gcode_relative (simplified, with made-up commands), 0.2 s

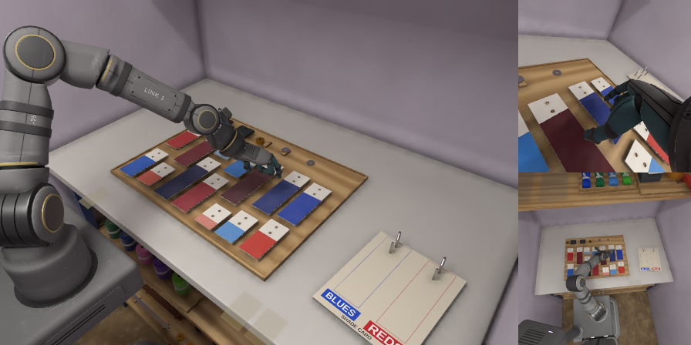R 529 -126 74, 32 11 -94, 34 -94 0, 44, tips 13 1 104, 13 78 105, 5 36 62. Base. Camera -22 -612 651, 58 53 -62, 65 -76 -4

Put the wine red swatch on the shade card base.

G91 G1 X-0.8 Y17.4 Z-5.7 A0.5 B-2.3 C-7.7 S43.4
